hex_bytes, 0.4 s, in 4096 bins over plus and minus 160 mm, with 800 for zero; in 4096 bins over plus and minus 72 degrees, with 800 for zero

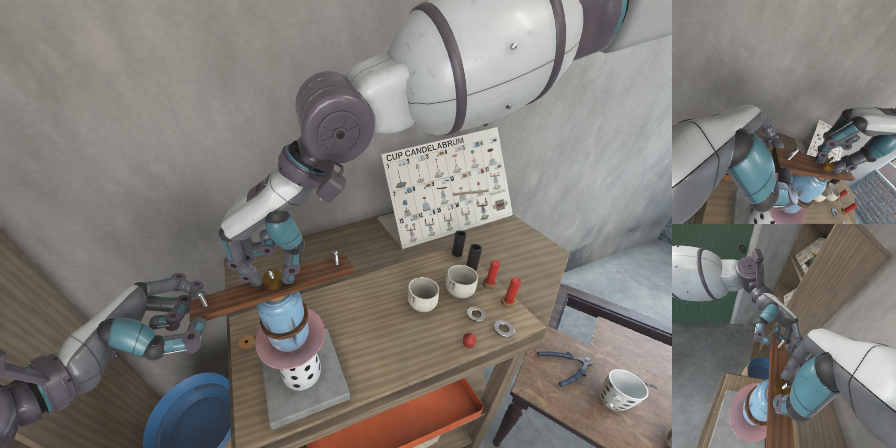R -132 327 328, -1 100 -3, -100 -1 3, 13, tips 20 35 153, 23 82 155, 9 54 80. L -234 362 294, 88 37 31, 33 0 -94, 20, tips 25 -30 133, 26 -85 135, 9 -56 79. Camera 652, -6 59 80, 100 10 0

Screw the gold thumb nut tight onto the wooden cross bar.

7FC801809809801AFFFFF800800800800800800800800800800801800800800800F72800800800800800800800800800
